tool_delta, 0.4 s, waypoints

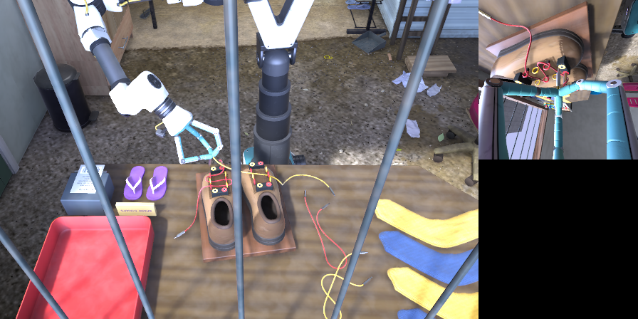R -79 899 856, 65 71 -27, 59 -24 77, 0, tips 0 -4 166, 5 3 167, -4 3 168. Base. Camera 1835, -1 72 69, 100 2 0

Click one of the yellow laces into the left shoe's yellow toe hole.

R498501500500500500526t500519486i476486482m524486481 B500500500
